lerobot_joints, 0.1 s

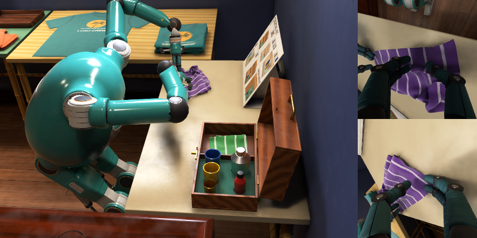R joints 118 20 -74 106 -122 69 54, 402 236 828, 28 52 -80, -38 -71 -60, 26, tips 0 -22 146, 12 21 147, -12 21 147. L joints 98 135 -86 122 -47 62 97, 332 414 829, 8 -43 -90, -16 89 -43, 31, tips 0 26 146, 12 -22 147, -12 -22 147. Torso joints 325. Base. Camera 640 -1384 1825, -14 81 -57, 99 13 -6
{"right_j1.pos": 118.2, "right_j2.pos": 19.9, "right_j3.pos": -73.9, "right_j4.pos": 106.1, "right_j5.pos": -122.0, "right_j6.pos": 69.3, "right_j7.pos": 54.4, "right_grip.pos": 21, "right_thumb_x.pos": 0.0, "right_thumb_y.pos": -21.8, "right_thumb_z.pos": 145.8, "right_index_x.pos": 11.5, "right_index_y.pos": 21.3, "right_index_z.pos": 146.8, "right_middle_x.pos": -11.5, "right_middle_y.pos": 21.1, "right_middle_z.pos": 146.9, "left_j1.pos": 98.0, "left_j2.pos": 134.5, "left_j3.pos": -86.5, "left_j4.pos": 122.2, "left_j5.pos": -46.9, "left_j6.pos": 62.0, "left_j7.pos": 97.0, "left_grip.pos": 24, "left_thumb_x.pos": 0.0, "left_thumb_y.pos": 25.8, "left_thumb_z.pos": 146.0, "left_index_x.pos": 11.5, "left_index_y.pos": -21.7, "left_index_z.pos": 146.5, "left_middle_x.pos": -11.5, "left_middle_y.pos": -22.4, "left_middle_z.pos": 146.5, "t1.pos": 324.5, "forward.pos": 0.0, "left.pos": 0.0, "turn_left.pos": 0.0}

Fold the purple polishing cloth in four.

{"right_j1.pos": 119.6, "right_j2.pos": 19.3, "right_j3.pos": -72.7, "right_j4.pos": 104.8, "right_j5.pos": -119.2, "right_j6.pos": 71.0, "right_j7.pos": 54.3, "right_grip.pos": 27, "right_thumb_x.pos": 0.0, "right_thumb_y.pos": -22.7, "right_thumb_z.pos": 145.8, "right_index_x.pos": 11.5, "right_index_y.pos": 26.7, "right_index_z.pos": 147.3, "right_middle_x.pos": -11.5, "right_middle_y.pos": 29.6, "right_middle_z.pos": 147.7, "left_j1.pos": 98.3, "left_j2.pos": 134.9, "left_j3.pos": -84.3, "left_j4.pos": 121.9, "left_j5.pos": -47.1, "left_j6.pos": 64.7, "left_j7.pos": 96.1, "left_grip.pos": 25, "left_thumb_x.pos": 0.0, "left_thumb_y.pos": 25.6, "left_thumb_z.pos": 146.6, "left_index_x.pos": 11.5, "left_index_y.pos": -21.5, "left_index_z.pos": 146.5, "left_middle_x.pos": -11.5, "left_middle_y.pos": -22.4, "left_middle_z.pos": 146.6, "t1.pos": 324.5, "forward.pos": 0.0, "left.pos": 0.0, "turn_left.pos": 0.0}
